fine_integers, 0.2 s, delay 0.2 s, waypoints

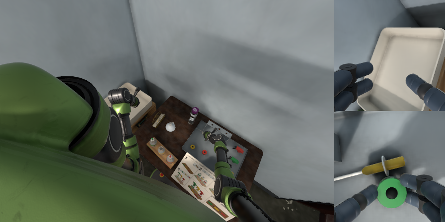R 569 -91 30, 33 -8 -94, -22 -98 0, 25, tips 0 -21 144, 12 21 146, -12 23 146. L 399 482 411, 46 63 -63, 14 -75 -65, 40, tips 0 29 145, 12 -28 146, -12 -27 147. Base. Camera 92 35 1043, 45 26 -86, 50 -87 0
56919,-9057,2981,30351,-3393,5331,2546,0,-2062,14387,1151,2073,14572,-1152,2314,14598,39912,48165,41113,-23325,464,-6434,3957,0,2893,14497,1151,-2804,14609,-1152,-2744,14662,0,0,0

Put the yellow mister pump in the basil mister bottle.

56877,-9094,5291,30352,-3406,5353,1103,0,-562,13887,1152,773,14172,-1151,614,14098,39884,48106,41149,-23319,463,-6440,3976,0,2899,14492,1151,-2813,14603,-1151,-2791,14580,-53,-53,-4
